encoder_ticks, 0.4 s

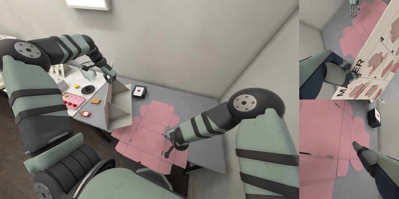R joints 116 -10 39 124 37 30 -20, 369 -27 915, 4 -34 -94, 70 68 -22, 25, tips 46 87 63, 22 120 81, 4 129 86, -15 122 82. L joints 146 40 6 73 38 -61 -126, 488 449 1146, -7 30 -95, -31 90 31, 0, tips 14 -30 104, 18 -41 105, 2 -39 104, -11 -36 102. Torso joints 831. Base. Head 22 50. Camera 127 32 1560, 59 24 -77, 37 -93 0
3372,1931,2491,3455,2464,2395,1825,25,46,87,63,22,120,81,4,129,86,-15,122,82,3707,2505,2115,2883,2477,1352,610,0,14,-30,104,18,-41,105,2,-39,104,-11,-36,102,831,0,0,2048,2298,2616

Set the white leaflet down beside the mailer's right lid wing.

3373,1930,2491,3456,2464,2396,1826,25,47,87,63,23,120,81,4,129,85,-15,124,81,3678,2512,2211,2871,2504,1419,782,0,17,-56,91,15,-23,96,4,-33,101,-10,-35,101,831,0,0,2048,2297,2616
